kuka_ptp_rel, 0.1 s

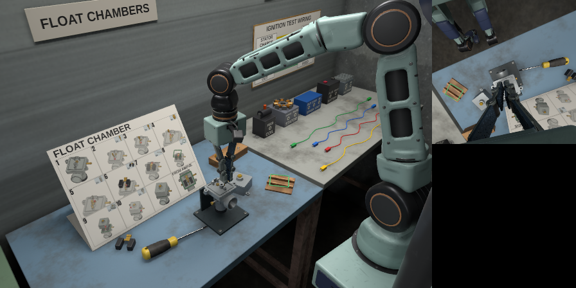R joints 5 13 37 108 -9 62 -146, 406 193 170, -1 0 -100, -2 100 0, 4. Torso joints 284. Base. Camera -198 622 719, 71 -47 -52, -56 -82 -3

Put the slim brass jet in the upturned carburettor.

PTP_REL {A1 -0.03, A2 0.09, A3 -0.02, A4 0.16, A5 -0.08, A6 -0.24, A7 0.06}
GRIP(0.0)
